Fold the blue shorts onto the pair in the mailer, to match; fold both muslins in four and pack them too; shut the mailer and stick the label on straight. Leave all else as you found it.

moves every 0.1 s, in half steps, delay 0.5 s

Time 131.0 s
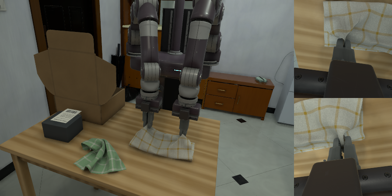C523 R505610428500600500406500535010e498496468 L540610416500600500406500535002e551490444

hold
R499510511500496500500 L502510514500502500500
R500524521500490500500 L504522526500504500500
R500528524500488500500 L503528531498504501500
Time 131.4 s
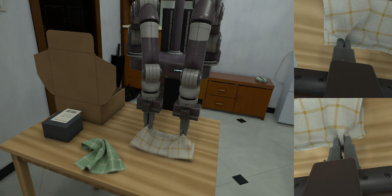C523 R506611429500600500406500535010e499496469 L540611417500600500406500535002e551490444

R500526521500490500500 L502526530498504501500
R500522518500492500500 L504522526
R500520516499494498500 L504518520500502500500
R502516514499494498500 L506516519
R500514513 L503516516
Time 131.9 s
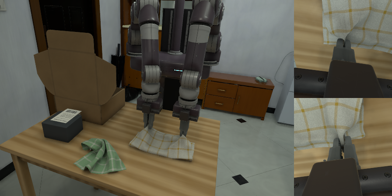C523 R506613431500600501405500532010e499497468 L541613420500600501407500536002e551491444

R499508508498498501500 L502510511
R500502503
R501498502500500500500
hold
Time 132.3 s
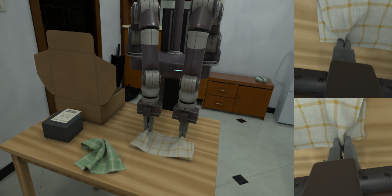C523 R506619435500600500403500525010e500501468 L542619425500600500408500539002e550495444

hold
R488498505500500500520 L511498498499500498528
R477498507500500500540 L523498493499500498540
R472498508500500500538 L528498492500500500540
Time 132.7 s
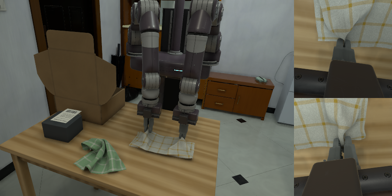C523 R506621436500600500403500524010e500501467 L542621427500600500408499539002e549496443

R475500508 L526498493
R485500507 L516498497
R495494504 L506494500
R504476507500504500500 L508476503
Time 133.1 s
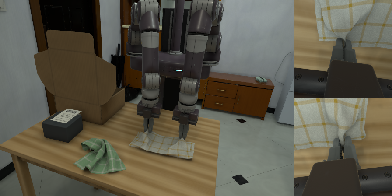C523 R505621436500600500403500524022e500501467 L543621427500600500408500539020e550496443

R509458511500508500500 L515456503500498500500
R512446514500510500500 L520446504500496500500
R513446515500510500500 L520446504500496500500
R513446512500510500500 L518446503500496500500
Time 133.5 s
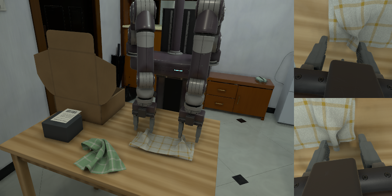C523 R501621438500600500403500524060e496500468 L548621425500600500408500538060e554496442

R510450512500510500500 L517450501499496498500
R507468508 L513470502
hold
L498498501
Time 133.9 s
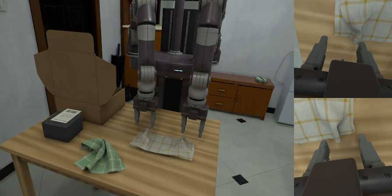C523 R502612440500600500404500529060e498492472 L551612425499600500407500537060e558487446

hold
R498500504500500500485 L498500501500500500485
R494510502 L494510500
R489522496500496500482 L490520498500502500472
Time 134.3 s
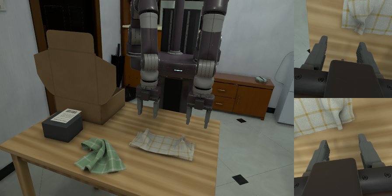C523 R505604441500600499406500534060e498486476 L555604426500600499406500535060e561481449

R486528493500494500500 L486526496
R485528495500494500485 L485526495500504500485
R483526496500494500500 L486526496
R486526496500494500485 L486524496500502500485
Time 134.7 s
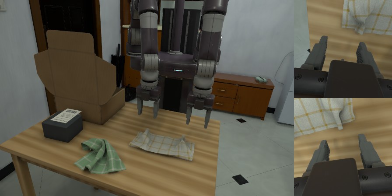C523 R504604441500600500406500534048e498486476 L554604425500600500406500535058e561481449

R486526496 L486526499500502500500
R486528496498496501500 L487526498
R493528498 L490522498498502501500
R502524499 L493520501
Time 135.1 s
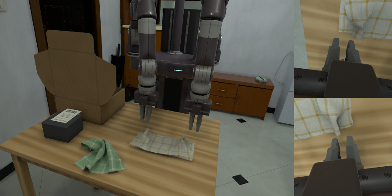C523 R501610440500600501405500531015e496492472 L551610424500600500407500537015e558487445

R504524502 L495520504
R504524502 L494518505
R509516498 L490516506
R513510497 L484512509
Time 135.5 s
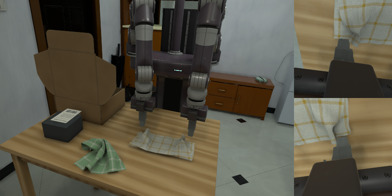C523 R499617438500600501404499527000e495498469 L549616423500600500407500538000e555493443

R516506497 L481510508
R515506495 L481510508
R513508497 L485510507
R510508499 L491512505
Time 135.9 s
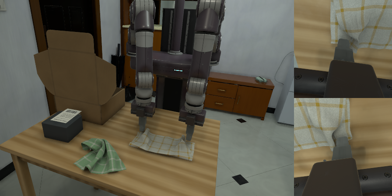C523 R500622438499600500404499527000e496502467 L547621423500600500408500538000e553497441

R507508499 L494512505
R506508498 L495512504
R498504501 L503506500
R491500505 L509500498
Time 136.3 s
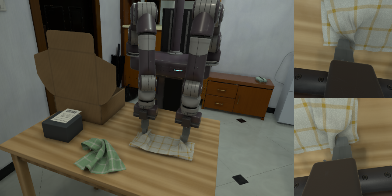C523 R503624437499600500404499527000e499504466 L544623425500600500408500539000e550499441

R487500506 L513498497
R487500506 L516500497
R487500506 L515500495
R488500505 L515498495
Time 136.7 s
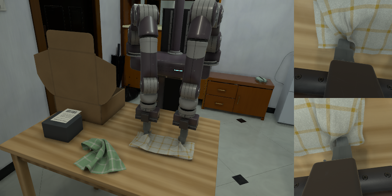C523 R504626436499600500404499527000e499506466 L543626425500600500408500539000e549501441

R487500506 L515500495
R487500506 L516500497
R487500506 L516500497
R487500506 L515500495
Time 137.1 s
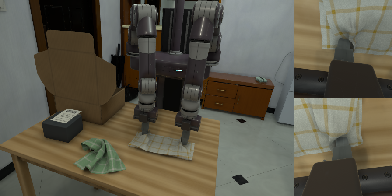C523 R502626437500600500404500527000e498506466 L545626424500600500408500538000e551501440

R485502505 L515500495
R488502505 L515500495
R493502504
hold
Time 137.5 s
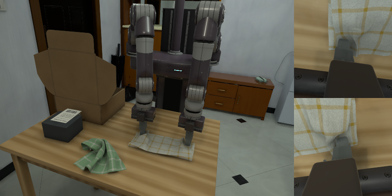C523 R499626438500600500404500527000e496505466 L549626423500600500408500539000e554501439

hold
hold
R497472503 L501470502
R503442500500500500520 L504440502500500500510
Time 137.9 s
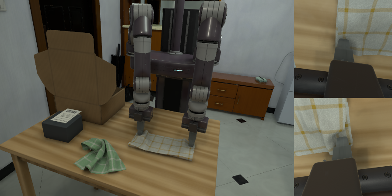C523 R497626438500600500404500527000e494505466 L552626422499600500408499539000e557501438

R525432489500502500500 L524426500500498500500
R548440480500506500537 L546426498500498500510
R560442472500508500500 L559428495502496499500
R562444471500506500520 L560430493502496499510
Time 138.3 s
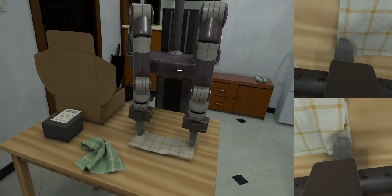C523 R497625439500600500404500527000e494503467 L552624422500600500408500539000e557500439

R559446470500506500500 L560428493500496497500
R553450476500508500500 L554432496
R532468485 L533456498502498499500
R512488495 L511484501
